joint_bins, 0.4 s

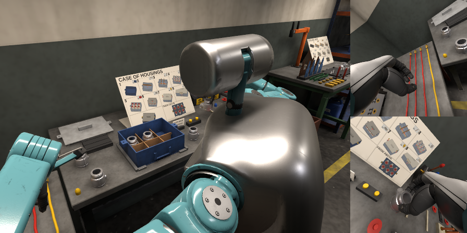R joints 131 120 -100 120 66 -81 32, 332 -588 985, 0 0 -100, 83 -55 0, 37, tips 15 21 124, 21 72 125, 4 73 125. L joints 130 74 -105 129 74 -74 57, 472 300 1033, 0 0 -100, -100 0 0, 15, tips 15 -31 124, 21 -62 125, 4 -62 125. Torso joints 248. Base. Camera 15 480 1463, 39 -80 -47, -90 -44 0

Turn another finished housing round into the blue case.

136 125 131 130 163 129 77 57 128 129 128 128 128 128 128 128 128 127 128 127 128 127 129 129 42 128 128 128 128 128 128 128 128 128 130 128 128 128
